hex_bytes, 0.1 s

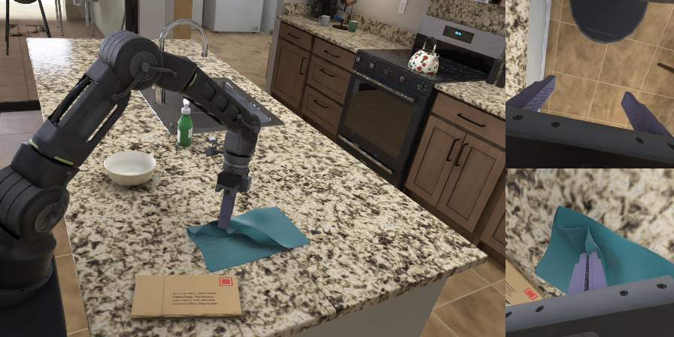R 9 663 875, -8 97 -24, 31 25 92, 2. L -620 483 842, 0 100 0, -89 0 -46, 110. Camera 697, 6 49 87, 99 -13 0

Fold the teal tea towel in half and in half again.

7FF7D27DD78980E837FFF800800800800800800000
